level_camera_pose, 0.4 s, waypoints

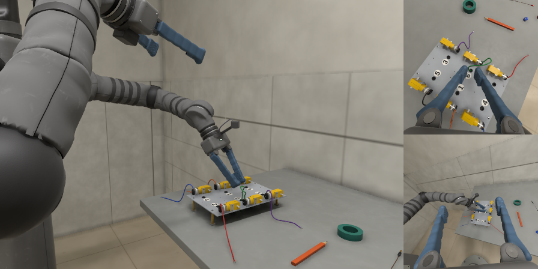R -60 -76 657, 51 35 79, 79 17 -59, 124. L 112 298 866, 48 82 -30, -58 5 -81, 18. Camera 402, 0 17 99, 100 0 0
R485481414551535579579517441124 L528574466548582470442505419018

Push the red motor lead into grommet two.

L521566437530585457463469412018
